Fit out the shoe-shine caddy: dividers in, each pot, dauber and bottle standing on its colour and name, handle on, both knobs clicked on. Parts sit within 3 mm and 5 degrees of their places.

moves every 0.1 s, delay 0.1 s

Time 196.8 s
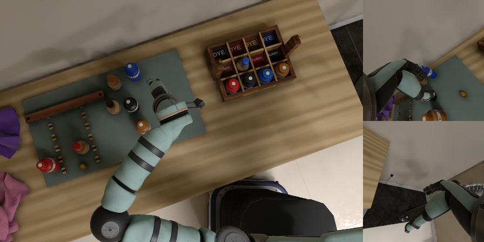C582 R696732277500600500530500595081t513490603i518589604m503590605e726700190 L486745299501600501561500421038t513486605i518436606m504435606e464701213

L455510477499483501500
L454511476499482501500
L454511476500483500500
L455510476500484500500
L455511476499484500500
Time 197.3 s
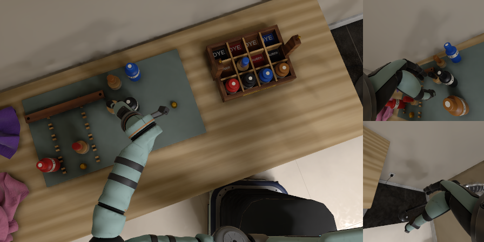C582 R696732277500600500530500595081t513490603i518589604m503590605e726700190 L461751287501600501583500444038t513486605i518436606m504435606e465694200

L454511476499484501500
L454511475500485501500
L454511475500486501500
L455511476500487500500
L457511477500489500500
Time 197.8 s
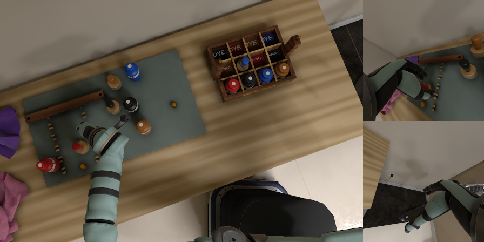C582 R696732277500600500530500595081t513490603i518589604m503590605e726700190 L436758273501600501595499469038t513486605i518436606m504435606e466690195

L459510478500490501500
L468512483500492501500
L479514489500495501500
L490513494
L498511497500499500500
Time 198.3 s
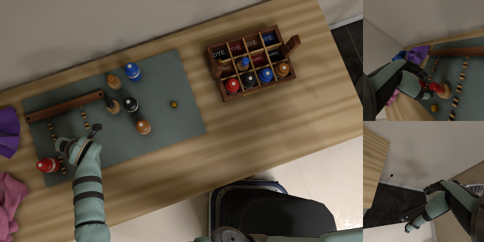C582 R696732277500600500530500595081t513490603i518589604m503590605e726700190 L420766266500600501598500481038t513486605i518436606m504435606e466692196

L501506498
L501500499
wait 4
L501498500
L502498500
hold
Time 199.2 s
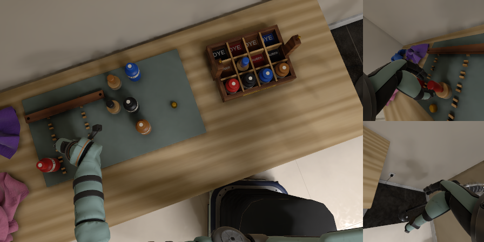C582 R696732277500600500531500595081t513490603i518589604m503590605e726700190 L421768266501600501598499482038t513486605i518436606m504435606e465692196

hold
hold
L500504499
L500511499
L500513499499500501500
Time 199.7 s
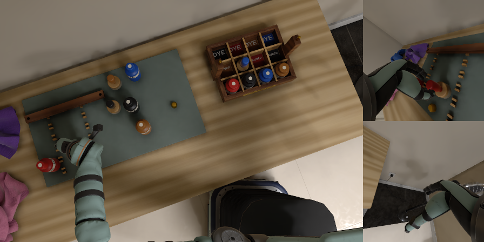C582 R696732277500600500530500595081t513490603i518589604m503590605e726700190 L421770266501600500598500482038t513486605i518436606m504435606e465693197

L500513499t500497500i500503500m500504500
L500512499t500496499i500504499m500503499
L501511498t500498500i500503500
L501506498t500499500
hold
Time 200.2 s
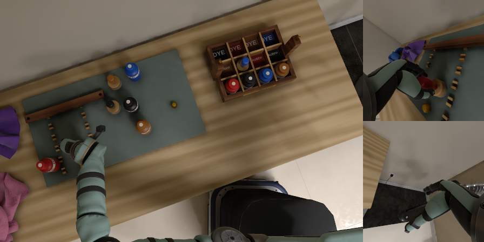C582 R696732277500600500530500595081t513490603i518589604m503590605e726700190 L421777266500600499598500482032t513483604i518439606m504438605e464696199

hold
Lt500498500i500504499m500502500
Lt500495500i500507499m500504500
Li500506500m500504500
Lt500496500i500504500m500504500
Lt500496500i500504500m500504500
Lt500501500i500499500m500504500
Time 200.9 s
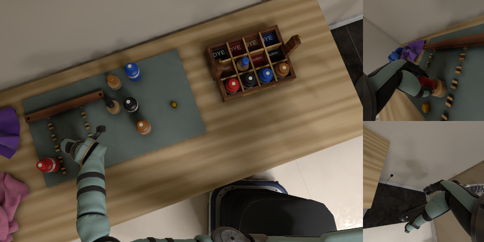C582 R696732277500600500531500595081t513490603i518589604m503590605e726700190 L421777266500600500598500482023t513479605i518445605m504443605e464696199

Li500499500m500504500
Lm500504500
Lt500498500i500501500m499500500
Lt500493499i499504499m500500499
L500497499
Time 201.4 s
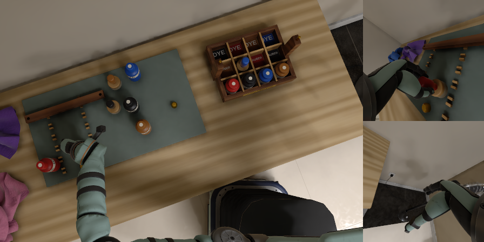C582 R696732277500600500530500595081t513490603i518589604m503590605e726700190 L421777266500600500598500482022t513480605i518445605m503446605e464696199

L500488499t500495499m500501499
L501478499m500502500
L501476499t500495499i500504499
L500478499t500494499
L501486500m500502499e500500496
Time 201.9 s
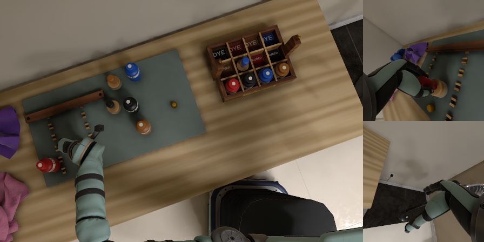C582 R696732277500600500530500595081t513490603i518589604m503590605e726700190 L421769266500600500598500482020t513478605i517445605m503446605e465692197

hold
L500498499i500505499
hold
Lt501493498
hold
